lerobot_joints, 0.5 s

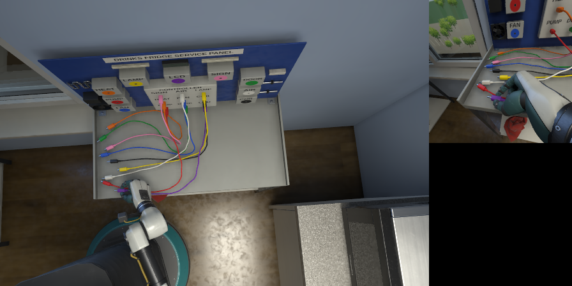R joints -30 16 121 31 -38 36, 334 -202 13, 24 64 -73, 93 -36 0, 0, tips 17 35 124, 18 58 126, 6 44 69, -10 40 61, -21 40 55. Torso joints 440. Base. Camera 185 -498 1270, 17 -5 -98, -30 -95 0
{"j1.pos": -30.1, "j2.pos": 16.4, "j3.pos": 121.2, "j4.pos": 31.2, "j5.pos": -37.7, "j6.pos": 35.9, "grip.pos": 0, "thumb_x.pos": 16.6, "thumb_y.pos": 35.5, "thumb_z.pos": 124.1, "index_x.pos": 18.1, "index_y.pos": 57.5, "index_z.pos": 126.3, "middle_x.pos": 6.5, "middle_y.pos": 43.9, "middle_z.pos": 69.1, "ring_x.pos": -9.6, "ring_y.pos": 40.0, "ring_z.pos": 61.4, "little_x.pos": -20.7, "little_y.pos": 39.9, "little_z.pos": 55.1, "t1.pos": 440.2, "forward.pos": 0.0, "left.pos": 0.0, "turn_left.pos": 0.0}

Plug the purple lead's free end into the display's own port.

{"j1.pos": -28.7, "j2.pos": 17.5, "j3.pos": 129.0, "j4.pos": 13.4, "j5.pos": -44.4, "j6.pos": 56.3, "grip.pos": 0, "thumb_x.pos": 15.9, "thumb_y.pos": 41.4, "thumb_z.pos": 122.1, "index_x.pos": 17.1, "index_y.pos": 48.2, "index_z.pos": 123.2, "middle_x.pos": 6.5, "middle_y.pos": 43.9, "middle_z.pos": 65.2, "ring_x.pos": -9.6, "ring_y.pos": 41.0, "ring_z.pos": 56.9, "little_x.pos": -21.2, "little_y.pos": 41.3, "little_z.pos": 52.1, "t1.pos": 440.2, "forward.pos": 0.0, "left.pos": -0.1, "turn_left.pos": 0.0}
